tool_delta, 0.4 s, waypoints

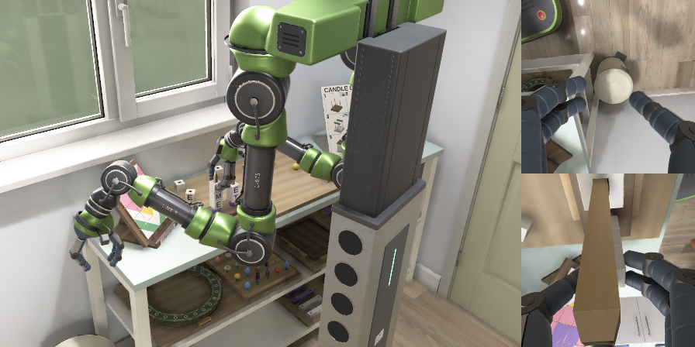R -115 922 1556, -29 93 -24, 64 0 -77, 28, tips 0 -23 145, 12 23 146, -12 22 146. L -371 874 1078, 0 100 0, -88 0 -47, 43, tips 0 31 145, 12 -30 146, -12 -30 146. Base. Camera 1075, 2 49 87, 100 -3 0

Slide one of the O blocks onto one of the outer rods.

R490500476499500500514t500492500i500507500m500507500 L500500500500500500501t500500501i500501500m500501500 B500500500
